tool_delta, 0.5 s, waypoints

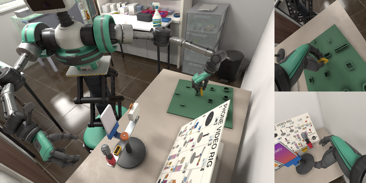R -291 509 281, 72 64 26, 33 1 -94, 72, tips 14 3 124, 24 90 126, 6 91 125, -10 40 66, -21 39 60. L 297 648 680, 25 96 -12, 91 -28 -31, 7, tips 15 -36 124, 24 -58 126, 6 -59 125, -10 -40 60, -21 -39 54. Base. Camera 721, -8 68 73, 99 12 0

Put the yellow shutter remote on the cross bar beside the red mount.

R500500500t500500500i500500500m500500500r500500500l501500499 L499505479500500500493t502488496i498508497m500507497r499498497l500498497 B500500500
